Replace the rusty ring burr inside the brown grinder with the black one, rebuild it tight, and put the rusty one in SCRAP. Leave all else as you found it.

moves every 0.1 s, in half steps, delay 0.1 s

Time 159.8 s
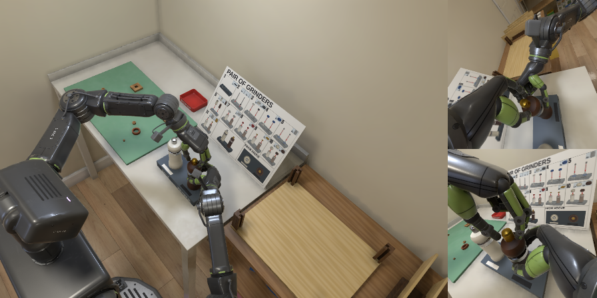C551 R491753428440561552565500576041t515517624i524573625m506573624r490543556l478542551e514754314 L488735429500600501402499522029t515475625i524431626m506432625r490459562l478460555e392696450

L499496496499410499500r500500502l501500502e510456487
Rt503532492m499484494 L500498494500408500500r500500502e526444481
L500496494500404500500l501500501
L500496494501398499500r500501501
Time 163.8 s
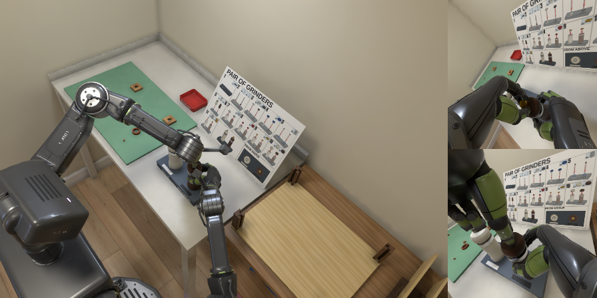C551 R491753427440561552565500576041t515517624i524573625m506573624r490543556l478542551e514754314 L488735427499600500484500401012t515467624i524441626m506440625r490460562l479461555e413669432

L496498501499608501500r500500497l500500498
L497500503499606501500e416540554
L497500503499602499500r500499498l500499498
L499500501499596499500
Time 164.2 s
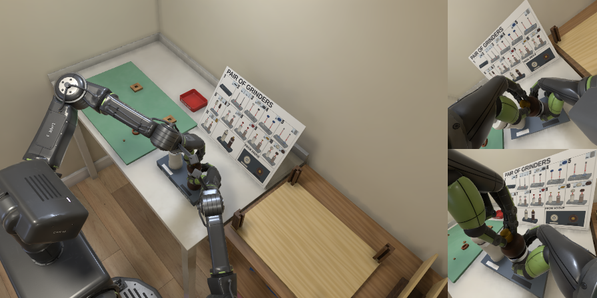C551 R491753428440561552565500576041t515517624i524573625m506573624r490543556l478542551e514754314 L488735428499600500419500442012t515467624i524441626m506440625r490460559l479461553e395676443

L500500503499590499500e463548528
L503500503499586501500r499499499l500499499
L501500501499586501500e501572524
L503500500499588501500e522594523
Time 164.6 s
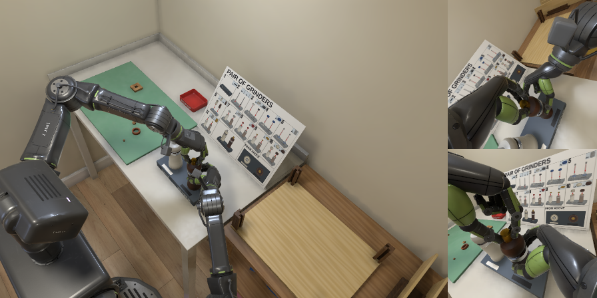C551 R491753428440561552565500576041t515517624i524573625m506573624r490543556l478542551e514754314 L488735428500600501400499505012t515467624i524441626m506440625r490459557l479459552e391688448

L501500501499592501500r500499499l500499499e544600514
L500500500497598503500
L501500499497602503500
L503500497497590503500
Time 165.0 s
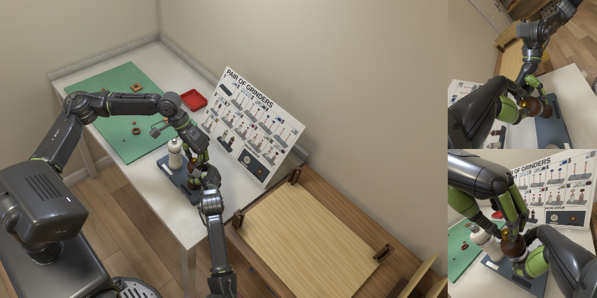C551 R491753428440561552565500576041t515517624i524573625m506573624r490543556l478542551e514754314 L488735429500600501426499568012t515467624i524441626m506440625r490458556l478458551e402703448

L501498496497570503500
L499498496499546501500
L497498497499526501500
L499498499499512501500
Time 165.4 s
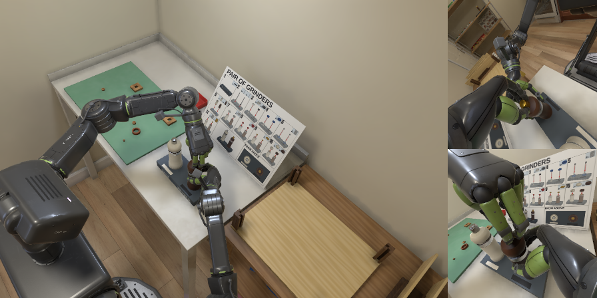C551 R491753428440561552565500576041t515517624i524573625m506573624r490543556l478542551e514754314 L489735429501600500464500593012t515467624i524441626m506440625r490458556l478458551e412704445

hold
hold
hold
L499498499500496500500t500492498i499505499m500503499
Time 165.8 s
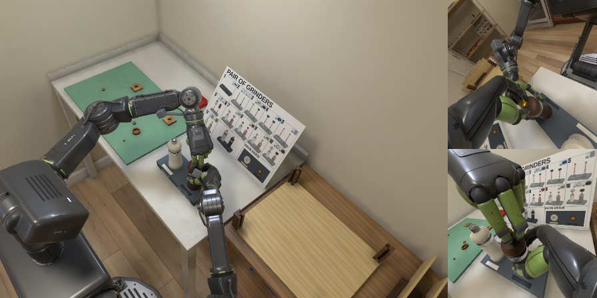C551 R491753428440561552565500576041t515517624i524573625m506573624r490543556l478542551e514754314 L489735429500600500467500594012t515467624i524441626m506440625r490458556l478458551e413704444

L500498500500488500500t501500500i500501500m500501500
L500500500500470500500t500502500i500498500m500498500
L497500500501450501500t500504500i500496500m500496500
L496500501501424501500t500507500i500491500m500493500r500501502l500501501
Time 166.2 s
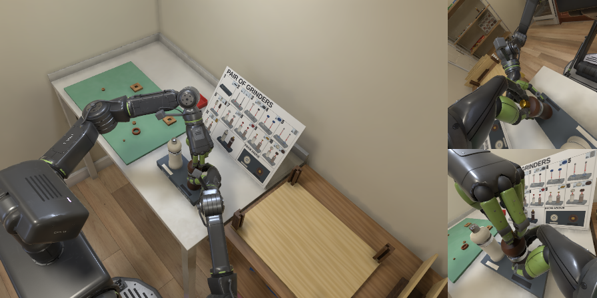C551 R491753428440561552565500576041t515517624i524573625m506573624r490543556l478542551e514754314 L489735429500600500452500588016t515469624i525439626m506438625r490458556l478458551e408705447

L494498500501404499500t500505500i499492499m500493500r500503503l501503503e425482523
L494496497500398497500i499494499m500497500r500501506l500501504e423462516
L496496496500402497500i499498499r500500504l500501503
L499498496500408497500i500501500r500501503l501501505
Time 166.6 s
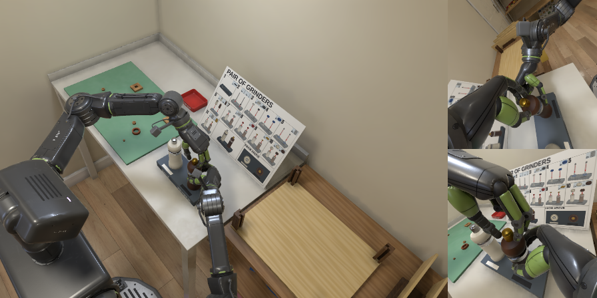C551 R491753428440561552565500576041t515517624i524573625m506573624r490543556l478542551e514754314 L488735429499600501408499538029t515474624i524430625m506432625r490460561l478460554e393698450

L499498496499410499500r500500502l501501504
L499498496500410500500r500500502l501500504e507458490
L499496493500408500500i500501500r500500502l500500502e524444482
L500496494501404499500r500500502
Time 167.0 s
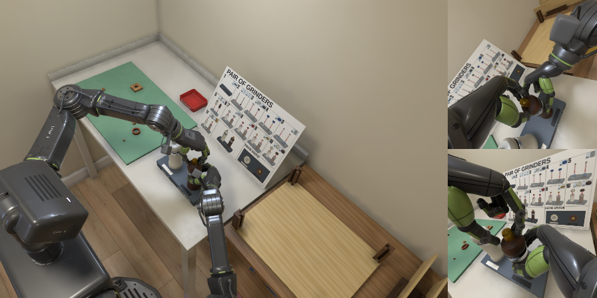C551 R491753428440561552565500576041t515517624i524573625m506573624r490543556l478542551e514754314 L488736429500600500404500473028t515475624i524431625m506432625r490460564l479461559e393689448

L499496496500398500500e564454469
L500498494500392500500r500499501
L501496496503388500500
L501498496501388501500e597478445
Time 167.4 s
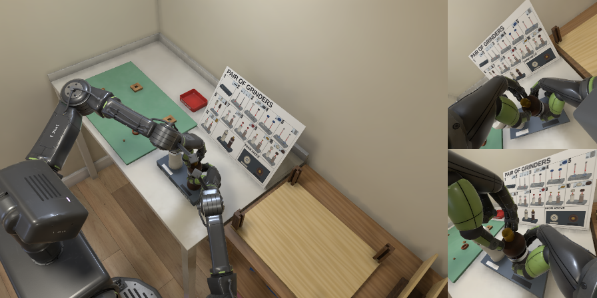C551 R491753428440561552565500576041t515517624i524573625m506573624r490543556l478542551e514754314 L488735428500600499449500414028t515475624i524432625m506432625r490460566l479461560e409681441

L500498494500388500500e590470435
L500496494500388500500e584460422
L500496494500388500500e579478427
L500496497500390500500e573498435
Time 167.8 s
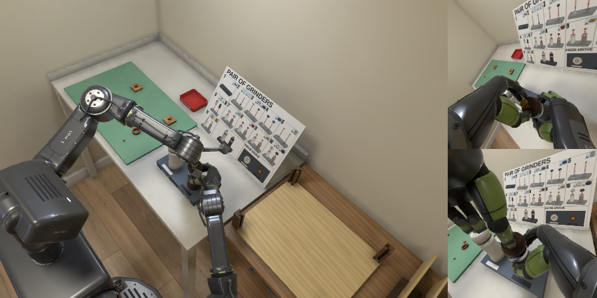C551 R491753427440561552565500576041t515517624i524573625m506573624r490543556l478542551e514754314 L488735428500600500528500404028t515475624i524432625m506432625r490460566l479461560e426675426

L500498497500406500500e559506446
L501496499500426500500e543506456
L499496499500450500500
L499498499500470500500
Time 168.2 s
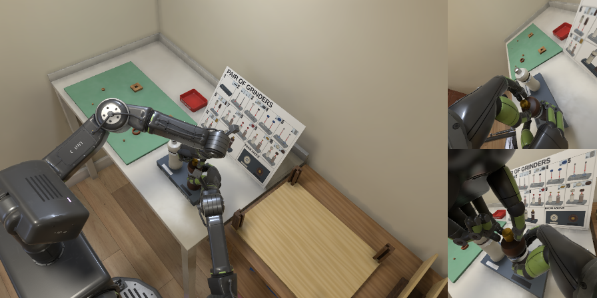C551 R491753427440561552565500576041t515517624i524573625m506573624r490543556l478542551e514754314 L489735427500600500580500440028t515475624i524432625m506432625r490460566l479461560e435676417

L499500499500486500500
hold
hold
L497498500500504500500t500497500i500503500m500503500
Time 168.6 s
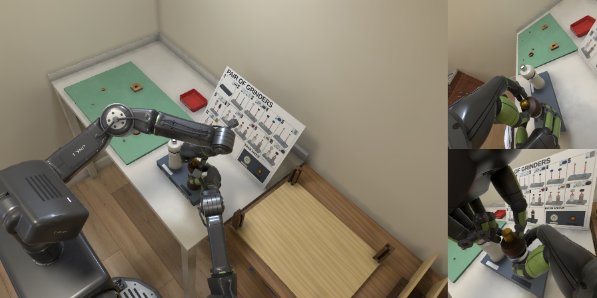C551 R491753427440561552565500576041t515517624i524573625m506573624r490543556l478542551e514754314 L489736427500600500585500448028t515475624i524432625m506432625r490460566l479461560e436677417

L497496500500506500500t500495500i500504500m500505500
L499496499500508500500i500504500
L497498497500514500500t500496500i500504500m500505500
L496498499500532500500t500496500i500504500m500505500
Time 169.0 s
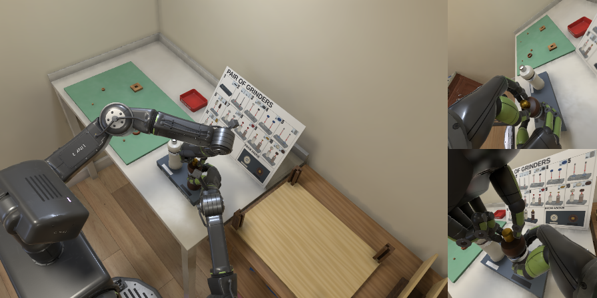C551 R491753427440561552565500576041t515517624i524573625m506573624r490543556l478542551e514754313 L489735427499600500583500444019t515470624i524436625m506437625r490460566l479461560e436677417

L496498499500552500500t500496500i500504500m500505500
L496498501500576500500t500501500i500505500m500499500e457468522
L496498501500598500500t500496498i500502499m500501499
L494498500499608501500t501489497i499504498m500504498r500500498l500499498
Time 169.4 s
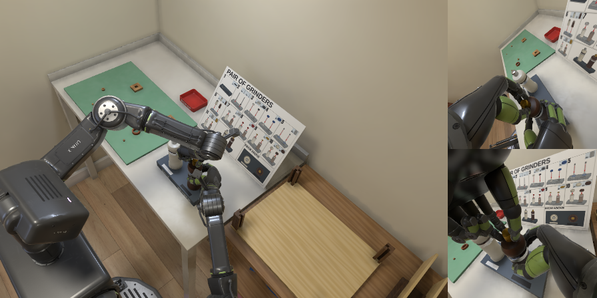C551 R491753427440560552565500576041t515517624i524573625m506573624r490543556l478542551e514754314 L489735427500600500550500413016t515470625i524439626m506440625r490460566l479461560e427671422

L494498500499610501500t501483495i499505498m500507497r500500497l501500497e423482549
L496498501500608500500i499506498m499507497r500500497l501500497
L496498501500610500500i499507498r500500497l501500497
L496500501499608501500r500500497e410522556
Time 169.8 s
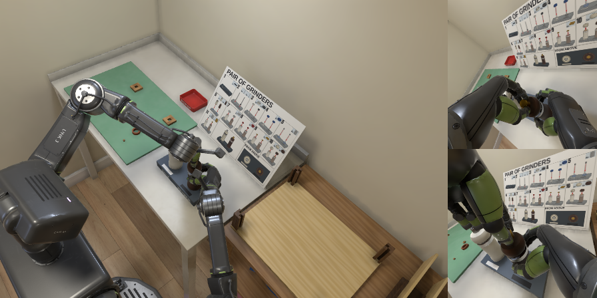C551 R491753427440561552565500576041t515517624i524573625m506573624r490543556l478542551e514754314 L488735427500600500471500404012t516467624i524439625m506440625r490460563l479461557e409669434

L497500503499608501500m500507497r500500497l500500498
L497500503500602500500t499486496r500500497l500500498
L499500504499598499500e438548540
L500500503497592500500r500499498l500499498
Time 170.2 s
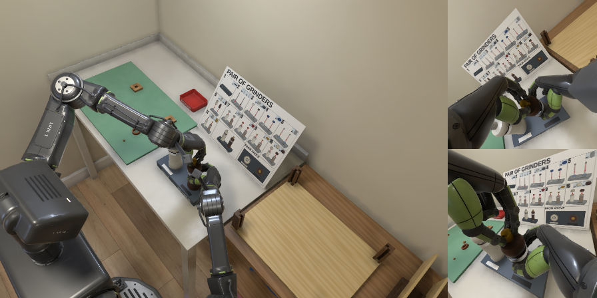C551 R491753428440561552565500576041t515517624i524573625m506573624r490543556l478542551e514754314 L488735428499600501412500453012t516466624i524439625m506441625r490460559l479461554e393677443

L500500503497586500500
L501500501500584500500e494566525
L503500500500586500500r499499499l500499499e515586524
L503500500499590501500e539598518
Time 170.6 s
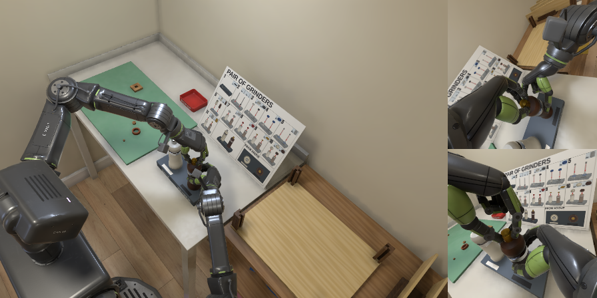C551 R491753428440561552565500576041t515517624i524573625m506573624r490543556l478542551e514754314 L488735428500600502401500516012t516466624i524439625m506440625r490459558l479460552e391691449

L501502501497596503500e558594505
L503502500497604503500r500499499l500499499
L503500497497594503500
L501500496497576503500
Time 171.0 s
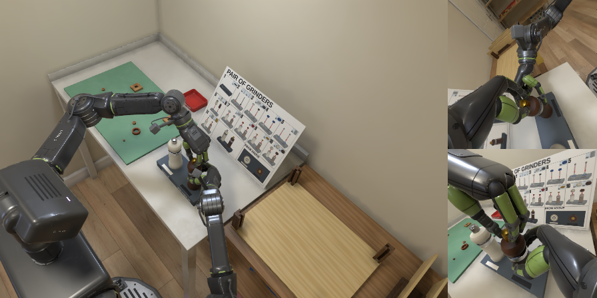C551 R491753428440561552565500576041t515517624i524573625m506573624r490543556l478542551e514754314 L489735429501600501436500577012t516466624i524439625m506440625r490458556l478458551e405704448

L500500497499554501500
L500500497499534501500
L497500497499516501500t498487495i498508497r500499500
hold
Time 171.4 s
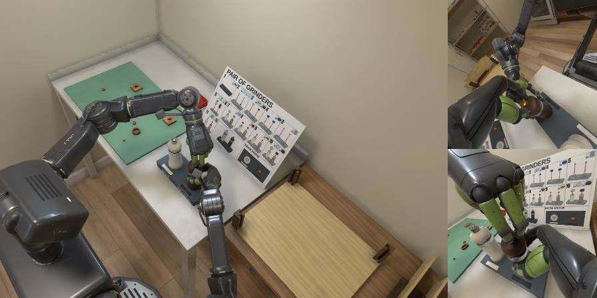C551 R491753428440561552565500576041t515517624i524573625m506573624r490543556l478542551e514754314 L489735429501600500466500594011t516466624i524439625m506440625r490458556l478458551e413705445

hold
Lt499487496i499507498
Lt499489497i499506498m500505498
L500498497501498501500t499495499i499503499m500502499
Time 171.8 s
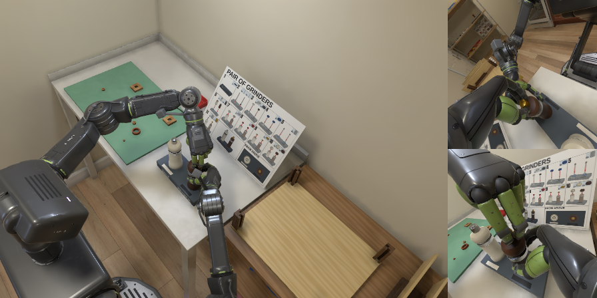C551 R491753428440561552565500576041t515517624i524573625m506573624r490543556l478542551e514754314 L489735429501600500467501594012t515467624i524439625m506440625r490457556l478458551e413705445

L500498500501492501500t500501500i500499500m500499500
L500498500500476500500t500502500i500497500m500498500e479492509
L499500499500456500500t500504500i500496500m500496500
L496500499501430499500t500506500i500494500m500493500r500501502l500501501
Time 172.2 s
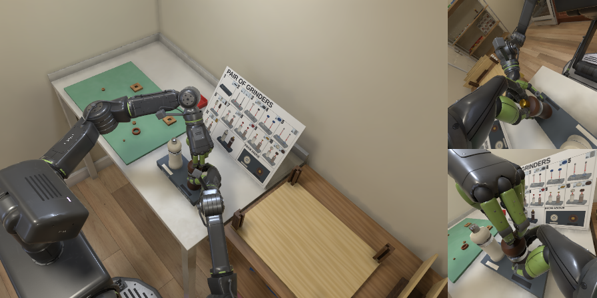C551 R491753428440561552565500576041t515517624i524573625m506573624r490543556l478542551e514753313 L489735429500600500455500589016t515468624i524436625m506438625r490457556l478458551e408704446

L494500500501408499500i499494500r500502506l501502505
L496496499500398497500i500497500r500501504l500502504e422470517
L496496496499402499500r500503504l501502504
L496496496499408499500t500501500i500501500r500502504l501502503
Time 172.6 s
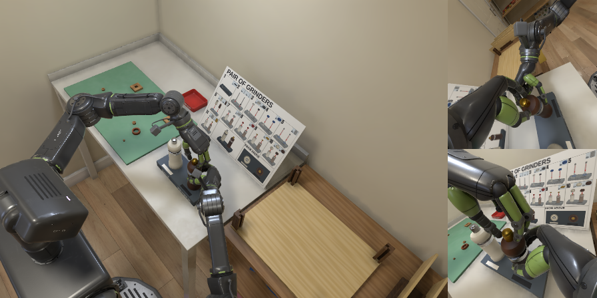C551 R491753428440561552565500576041t515517624i524573625m506573624r490543556l478542551e514754313 L488735429500600501410499543028t515474624i524431625m506432625r490459561l478460555e394699450

L499496496499410499500l501501503e483456494
L499496496500412500500
L497496494500408500500r500499501e520450483
L500498494501404499500r500499501l500499501
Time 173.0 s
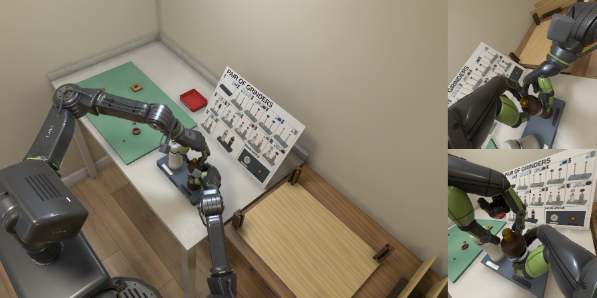C551 R491753428440561552565500576041t515517624i524573625m506573624r490543556l478542551e514754314 L488735429499600500402499478028t515474624i524432625m506432625r490461565l479462558e393689448

L500498494501400499500e560452470
L500498494500394500500r500500501
L500496494500390500500l500500501
L500496494501388501500e596474447
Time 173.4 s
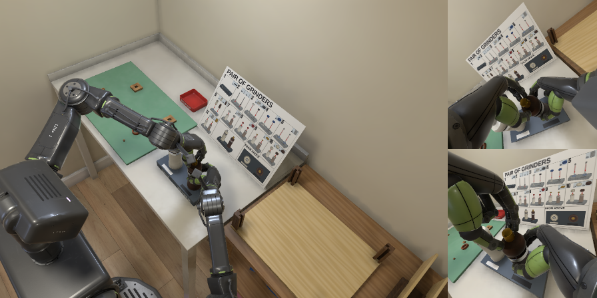C551 R491753428440561552565500576041t515517624i524573625m506573624r490543556l478542551e514754314 L488735428500600499443500418028t515474624i524432625m506432625r490460566l479461559e407681441

L500498494501388501500
L500498494501388501500e588470430
L501498496500388500500e581470422
L501494496500386500500e575488428
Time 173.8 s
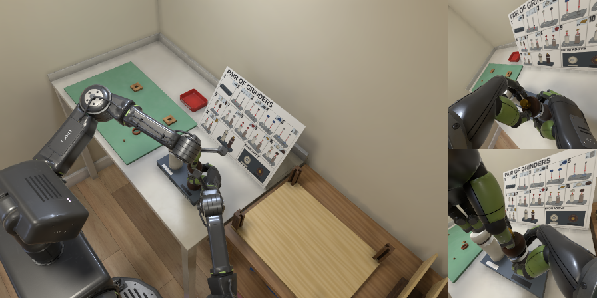C551 R491753428440561552565500576041t515517624i524573625m506573624r490543556l478542551e514754314 L488736428500600500522500402028t515474624i524432625m506432625r490460566l479461560e425675427

L501498496500400500500e562506443
L500496497500420500500
L499498499500444500500
L497500500500466500500e519512485
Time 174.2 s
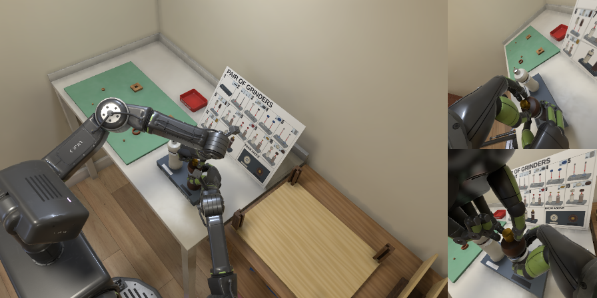C551 R491753427440561552565500576041t515517624i524573625m506573624r490543556l478542551e514754314 L489735427500600500578500438028t515474624i524432625m506432625r490460566l479461560e435678419

L499498499500482500500
hold
hold
hold
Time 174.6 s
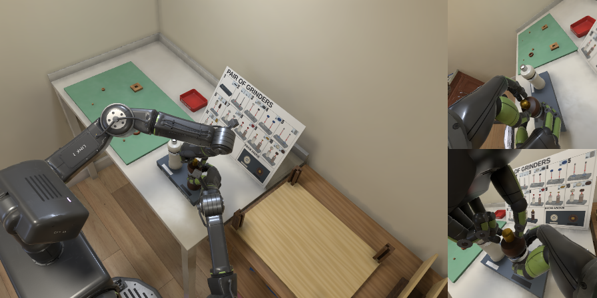C551 R491753427440561552565500576041t515517624i524573625m506573624r490543556l478542551e514754313 L489735427499600500585500448028t515474624i524432625m506432625r490460566l479461560e437678417

L497498500500502500500t500496500i500504500m501504500
L497498500500504500500
L497498500500510500500t500496500i500504500m500505500
L496498499500516500500t500496500i500504500m500505500
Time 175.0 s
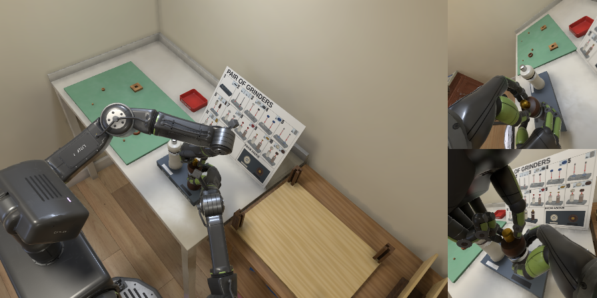C551 R491753427440561552565500576041t515517624i524573625m506573624r490543556l478542551e514754313 L489736427499600500583500445020t515471624i524436625m507436625r490460566l479461560e436678417

L496498499501530499500i500504500m500505500
L497498500500550500500t500496500i500504500m500505500
L496498501499578501500t500501500i500505500m500499500e459470523
L496498501499598501500t500495498i499502499m500501499l500500499
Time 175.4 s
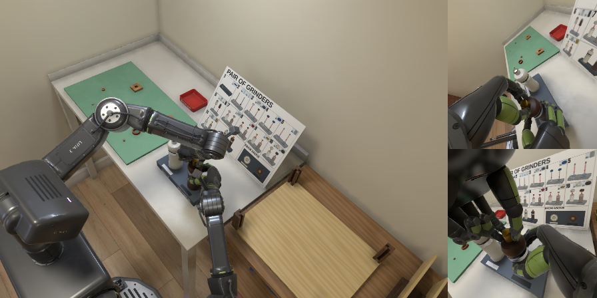C551 R491753427440561552565500576041t515517624i524573625m506573624r490543556l478542551e514754313 L489736427499600500558500418015t515470625i524439626m506440625r490460566l479461560e430673421

Rt500532491m500485495 L494498500500608500500t501488496i499504498m500504498r500500497l500500497
L494498500500610500500t501483495i499505498m499507497l501500497e424484548
L496498501500610500500t500485496i499506498r500500497
L496498501499608501500i499507498r500500497l501499497
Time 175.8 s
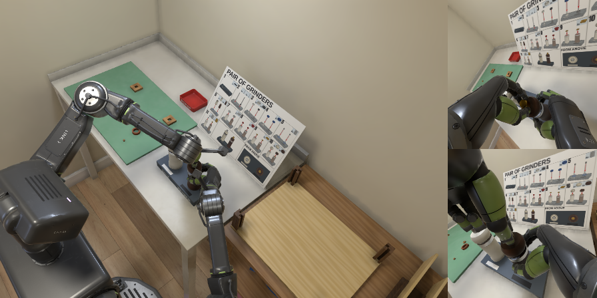C551 R491753427440561552565500576041t515517624i524573625m506573624r490543556l478542551e514754314 L488736427500600500480500402012t516467624i524439625m506440625r490460563l479461557e414670431

L497498503499608501500r500500497e410522556
L497498503500608500500r500500497l500500498
L497498503499602499500t499487496r500500497l500500498
L499500504497598500500e437546538
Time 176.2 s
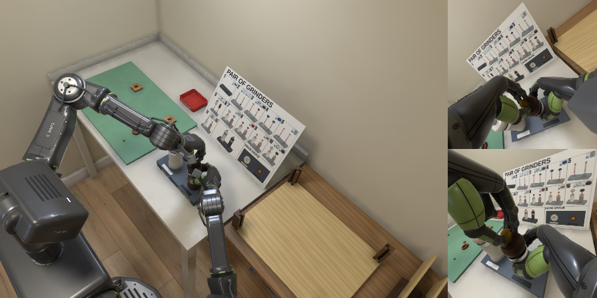C551 R491753428440561552565500576041t515517624i524573625m506573624r490543556l478542551e514754314 L488735428499600501416500445012t516466624i524439625m506440625r490460559l479460554e396676442

L500500506497592500500
L501500504499586499500r500499498l500499498
L503500503500584500500e495564524
L503500500499586501500e517586523
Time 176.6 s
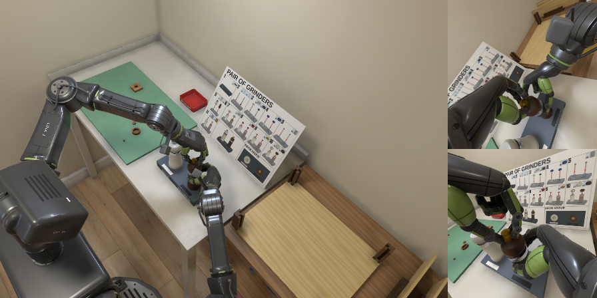C551 R491753428440561552565500576041t515517624i524573625m506573624r490543556l478542551e514754314 L488735428500600501400500508012t516466624i524439625m506440625r491459557l479459551e390687448

L503500500499590501500t498487496r499499499l500499499e538598516
Rt502532491 L501500501499596501500e557590504
L503500500497602503500
L501500499497594503500t498488496r500498500
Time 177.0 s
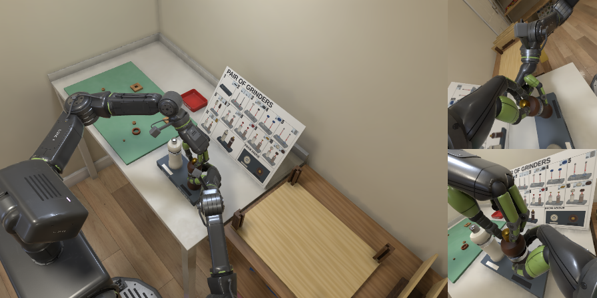C551 R491753428440561552565500576041t515517624i524573625m506573624r490543556l478542551e514754314 L489735429501600501429499571012t516466624i524439625m506440625r490459556l478458551e401703449

L501500496497576503500
L501500496499554501500
L500498497499532501500
L499498499499516501500
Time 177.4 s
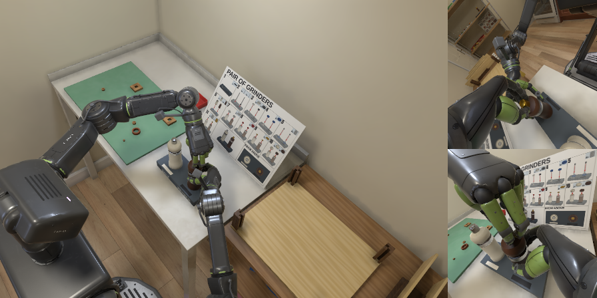C551 R491753428440561552565500576041t515517624i524573625m506573624r490543556l478542551e514754313 L489735429501600501464500593012t516466624i524439625m506440625r490457556l478458551e412705445

hold
hold
hold
L499498499501496501500t498489497
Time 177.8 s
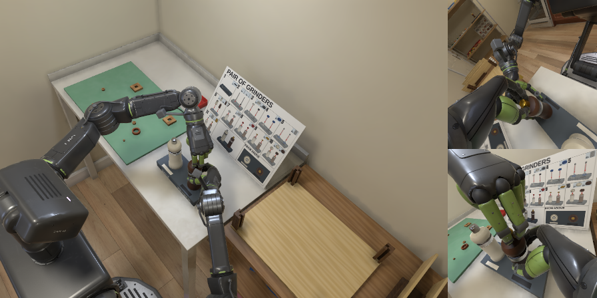C551 R491753428440561552565500576041t515517624i524573625m506573624r490543556l478542551e514754313 L489735429501600500467500594012t516466624i524439625m506440625r490457556l478458551e413705444

L499498499501488501500t499495498i499503499m500503499
L497500500500470500500t500501500i500499500m500499500e473496512
L497500500500450500500t500502500i500497500m500497500
L494500500500422500500t501504500i500495500m500496500
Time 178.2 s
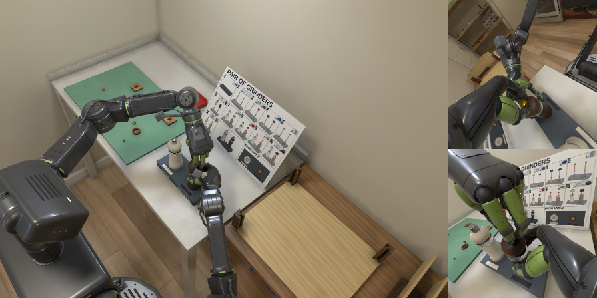C551 R491753427440561552565500576041t515517624i524573625m506573624r490543556l478542551e514754314 L489735429500600500448500585015t515468624i524437625m506438625r490457556l478458551e407704447

L496500499500402500500t500507500i500494500m500494500r500501502l500501501
L496498499500400497500i499495500r500502506l501502505e428464514
L497496497500404497500i499495500r500501504l500501504
L496496496499408499500m501499500r500503504l500500504
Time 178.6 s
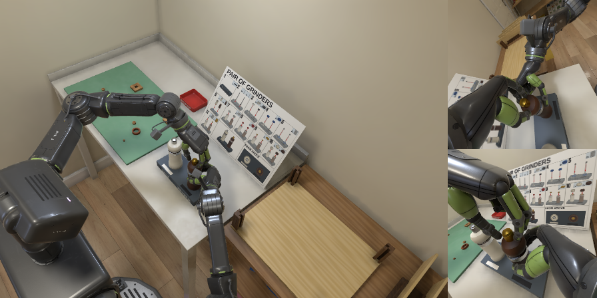C551 R491753427440561552565500576041t515517624i524573625m506573624r490543556l478542551e514754314 L488735429500600501405499530028t515474624i524431625m506432625r490459561l478460554e393698450

L497498494499410499500i500499500r500502504l500501504
L499498496500410500500i500502500l501501504e506452489
L500498494500408500500
L500496494501404499500r500499501e547454477
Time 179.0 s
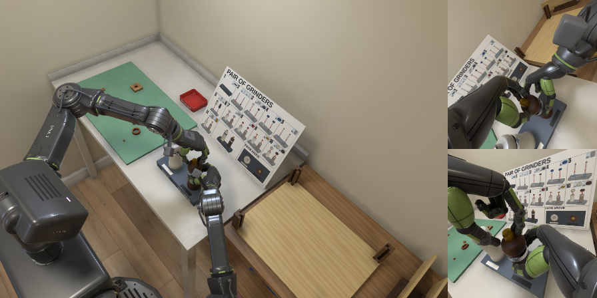C551 R491753428440561552565500576041t515517624i524573625m506573624r490543556l478542551e514754314 L488735429500600500406500465028t515475624i523431625m507432625r490461565l479461559e393689448

L500498494500398500500r500499501l500500501
L500496494500392500500e581458461
L500496494501388501500
L500496494501388501500
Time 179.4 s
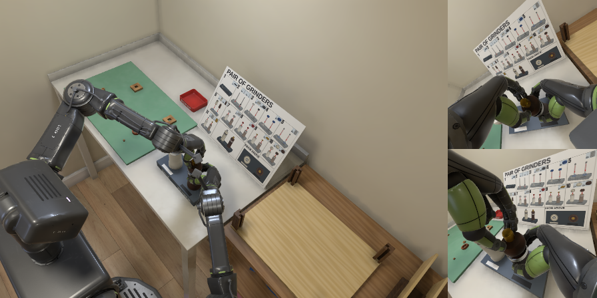C551 R491753428440561552565500576041t515517624i524573625m506573624r490543556l478542551e514754314 L488735428500600499458500409028t515475624i523432625m507432625r490460566l479461560e409681440

L500500494501388501500e592474437
L501500496501388501500e585460421
L501494496500388500500e578472422
L501494496501390499500e571494432
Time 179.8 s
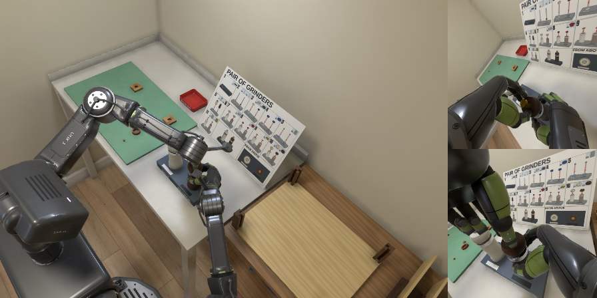C551 R491753427440561552565500576041t515517624i524573625m506573624r490543556l478542551e514754314 L488736427500600500538500407028t515475624i523432625m507432625r490460566l479461560e426675426

L500496497501404499500e558506447
L500498497500426500500e543510458
L499498499499452499500
L499498499499470499500
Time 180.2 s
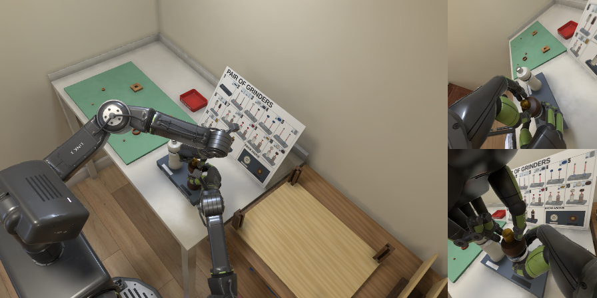C551 R491753427440561552565500576041t515517624i524573625m506573624r490543556l478542551e514754314 L489736427500600500582500442028t515475624i523432625m507432625r490460566l479461560e435677417

L497498500500486500500
hold
hold
L499498499500502500500t500498500i500503500m500503500
L500498500500506500500t500496500i500504500m500504500
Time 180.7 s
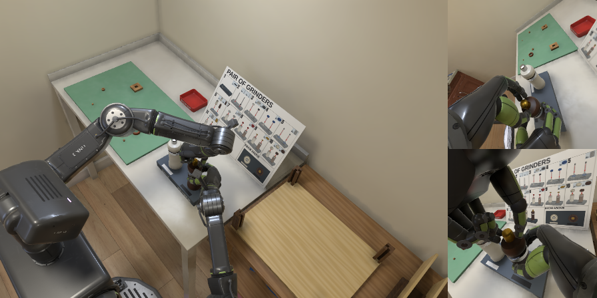C551 R491753427440561552565500576041t515517624i524573625m506573624r490543556l478542551e514754314 L489736427500600500585500448028t515475624i523432625m507432625r490460566l479461560e436678417

L500498500500510500500i500504500m500504500
L499498499500514500500t500497500i500504500m500504500
L496498499500530500500t500497500i500504500m500504500
L496498499500550500500t500497500i500505500m500505500e474474511
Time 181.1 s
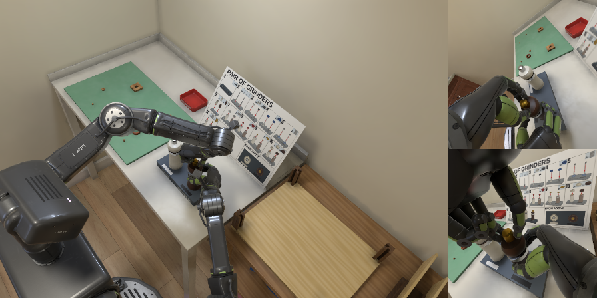C551 R491753427440561552565500576041t515517624i524573625m506573624r490543556l478542551e514754314 L489736427499600500580500440018t515470624i523437625m507437625r490460566l479461560e435676418

L494498500500568500500t500497500i500505500m500505500
L494498500500580500500t500497499i500502499m500501499
L496498501499586501500t501486495i499506497m499504497r500500498l500500498
L497498500499588501500t502476491i498511496m499508496r500500497l501500497e443480536
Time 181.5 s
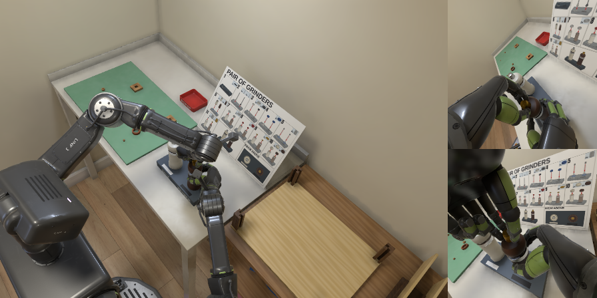C551 R491753427440561552565500576041t515517624i524573625m506573624r490543556l478542551e514754314 L488736427500600500539500408014t516469624i524439625m507441625r490460566l479461560e425670424

L497498500500588500500t502474490i498514495m499510496r500500497
L494496500500586500500i498515495m500510496r500500497l501499497
L494498500500586500500i497516494m500510495r500500497
L496498501500586500500t502475490r500500497l500500498e428514544
